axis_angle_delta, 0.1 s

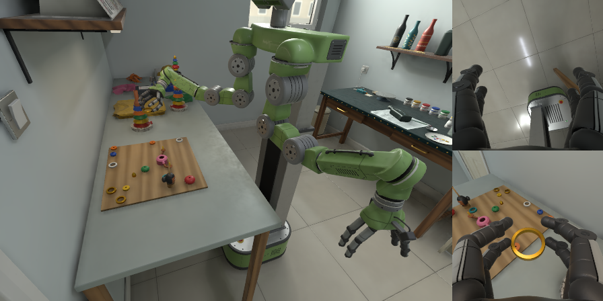R 560 -329 201, 59 67 -45, 74 -67 -1, 40, tips 18 -28 146, 18 27 146, -18 35 146, -18 -35 146. L 29 659 124, -2 19 -98, 93 -36 -9, 126, tips 18 74 147, 18 -74 147, -18 -74 147, -18 74 147. Base. Camera 556 833 664, -31 -77 -56, -94 35 4

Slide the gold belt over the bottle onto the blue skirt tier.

right position: 2.0 -3.2 3.9; rotation: -0.11 -0.13 -0.99 4.1; gripper: 3.9; thumb: 0.0 0.1 0.0; index: 0.0 0.0 0.0; middle: 0.0 -0.8 -0.1; ring: 0.0 0.8 -0.1
left position: 0.0 0.0 0.0; rotation: 0.95 0.32 0.02 0.1
base: 0.0 0.0 0.0
